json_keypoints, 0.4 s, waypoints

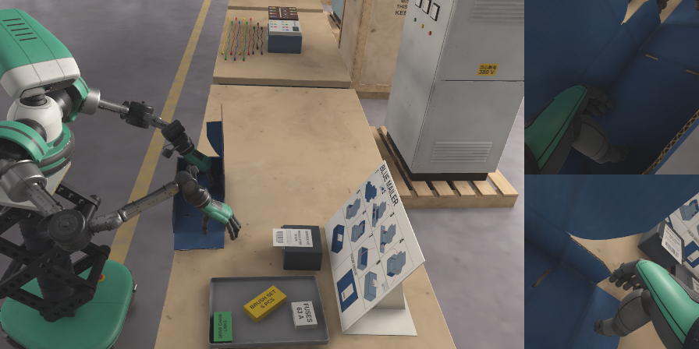R 647 -226 24, -7 0 -100, 99 8 -7, 68, tips 15 5 125, 21 88 125, 4 88 125, -13 89 121, -27 90 109. L 564 21 19, -5 1 -100, -97 22 6, 67, tips 15 -6 125, 21 -88 125, 3 -88 125, -12 -89 121, -27 -91 109. Base. Camera 744 -1351 1012, 2 83 -56, 100 0 4
{"right": {"points": [656.2, -226.7, 143.5, 603.7, -229.8, 27.0, 691.1, -222.8, 20.6], "thumb": [15.0, 5.3, 124.9], "index": [21.2, 88.3, 125.4], "middle": [4.2, 88.2, 125.5], "ring": [-12.6, 89.1, 121.4], "little": [-27.3, 90.0, 108.8]}, "left": {"points": [570.5, 19.1, 139.2, 521.5, 30.4, 21.8, 606.6, 11.0, 16.9], "thumb": [15.0, -5.8, 124.5], "index": [20.7, -88.4, 125.2], "middle": [3.4, -88.0, 124.8], "ring": [-12.3, -89.4, 121.5], "little": [-27.2, -91.0, 108.6]}, "base": [0.0, 0.0, 0.000]}

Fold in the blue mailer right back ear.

{"right": {"points": [629.7, -228.2, 130.1, 577.9, -230.0, 13.3, 665.6, -225.3, 7.5], "thumb": [15.2, 5.0, 124.9], "index": [21.2, 88.5, 125.4], "middle": [4.1, 88.0, 125.5], "ring": [-12.6, 89.3, 121.4], "little": [-27.8, 90.6, 108.6]}, "left": {"points": [569.7, 18.9, 132.5, 518.3, 30.4, 16.1, 603.7, 10.7, 9.6], "thumb": [15.2, -5.5, 124.5], "index": [21.0, -88.3, 125.4], "middle": [4.4, -89.0, 125.8], "ring": [-12.3, -89.2, 121.5], "little": [-27.2, -90.9, 108.9]}, "base": [0.1, -0.1, 0.000]}
